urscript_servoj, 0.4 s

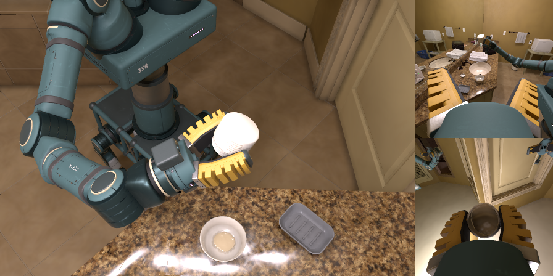R joints 60 98 120 81 148 -53 113, 653 -298 440, 43 83 36, -89 46 -1, 49. L joints 21 19 3 100 65 83 51, 540 196 470, 18 -98 -7, -98 -18 -11, 87. Torso joints 216. Camera 834 -550 890, -39 42 -82, 72 70 2
servoj([1.0451, 1.7056, 2.0992, 1.4051, 2.5761, -0.9309, 1.9765]) # right
rq_move(111) # right
servoj([0.3645, 0.3360, 0.0571, 1.7375, 1.1408, 1.4551, 0.8956]) # left
rq_move(1) # left
set_torso([0.216])

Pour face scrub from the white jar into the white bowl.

servoj([1.1146, 2.0246, 2.0007, 1.2226, 2.5468, -1.1719, 1.6019]) # right
rq_move(139) # right
servoj([0.3663, 0.3349, 0.0564, 1.7391, 1.1406, 1.4572, 0.8937]) # left
